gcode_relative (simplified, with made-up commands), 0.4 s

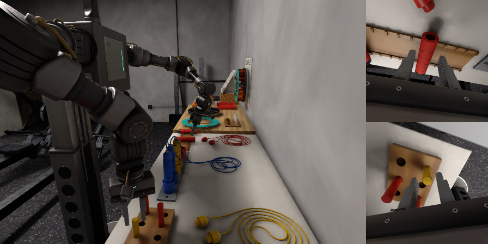R 308 -457 81, 0 0 -100, -91 -42 0, 33. L 456 312 70, -34 3 -94, -9 -100 0, 42. Base. Camera 473 -924 474, -6 96 -26, 100 5 -2

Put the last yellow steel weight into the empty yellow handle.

T1 G91 G1 X0.2 Y0.5 Z-1.6 A0.0 B0.0 C0.0 S0.0
